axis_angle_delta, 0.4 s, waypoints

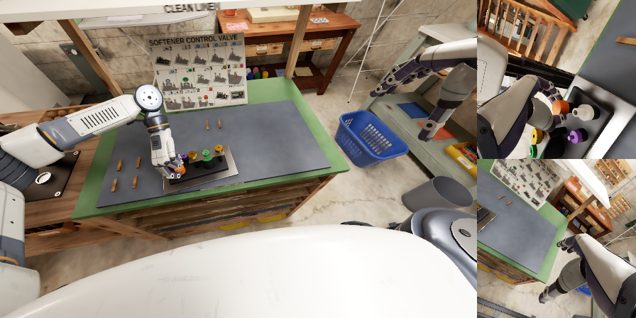R 290 -346 1195, 0 0 -100, 100 0 0, 96, tips 15 -12 123, 21 106 124, 4 106 125, -13 107 122, -28 104 102. L 419 134 922, -10 -34 -94, 96 -26 0, 24, tips 15 -26 124, 24 -65 125, 7 -65 125, -9 -40 59, -21 -39 53. Base. Head -11 57. Camera 120 -13 1388, 53 -10 -84, -19 -98 0

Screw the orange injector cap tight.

right position: -0.1 0.0 0.0; rotation: 0.81 -0.57 0.17 0.1
left position: 0.0 0.1 0.0; rotation: 0.03 -0.01 -1.00 13.7; gripper: 0.9; thumb: 0.2 -2.6 -0.9; index: -0.2 1.2 -0.4; middle: -0.1 1.2 -0.5; ring: -0.1 -0.2 -0.2; little: 0.0 -0.1 -0.1
base: 0.0 0.0 0.0
head: 0.1 0.0
